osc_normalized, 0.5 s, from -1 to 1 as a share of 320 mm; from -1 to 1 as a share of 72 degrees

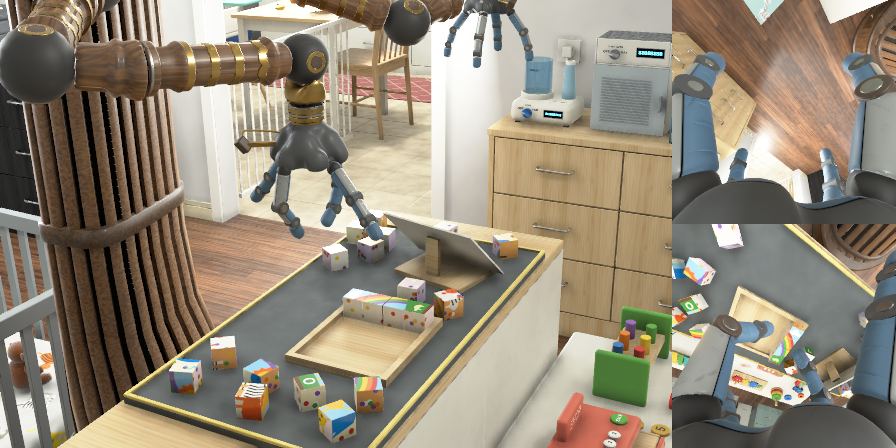R 546 -321 214, 0 0 -100, 36 93 0, 47, tips 0 -33 179, 144 0 159, 0 33 179, -146 0 158. L 574 755 290, 0 0 -100, 0 -100 0, 195, tips 0 110 179, 110 0 179, 0 -110 179, -110 0 179. Base. Camera 1180 -1656 801, -38 85 -37, 92 39 -4

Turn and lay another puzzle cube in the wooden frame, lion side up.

[-0.219, -0.365, -0.259, 0.002, 0.002, 0.474, 0.52, 0.000, 0.000, 0.000, 0.000, 0.000, 0.000, 0.000, 0.000, 0.000, 0.000, 0.000, 0.000, 0.000, -0.002, 0.001, 0.000, 0.000, 0.000, -1.00, 0.000, 0.000, 0.000, 0.000, 0.000, 0.000, 0.000, 0.000, 0.000, 0.000, 0.000, 0.000, 0.000, 0.000, 0.000]
